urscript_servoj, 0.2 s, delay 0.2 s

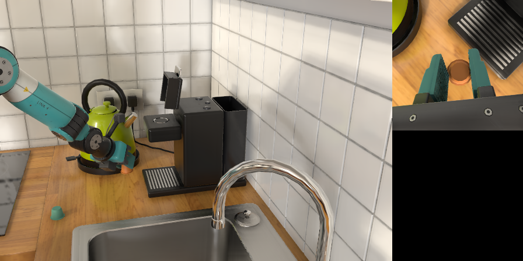R joints 49 71 71 -3 -11 164, 702 -623 93, 53 -53 -66, -58 -79 17, 28. Torso joints 869. Camera -394 -564 615, 90 -22 -37, -24 -97 0
servoj([0.8561, 1.2396, 1.2349, -0.0543, -0.1852, 2.8548])
rq_move(178)
set_torso([0.869])

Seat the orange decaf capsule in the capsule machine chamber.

servoj([0.8515, 1.2084, 1.2650, -0.0374, -0.1858, 2.8724])
rq_move(188)
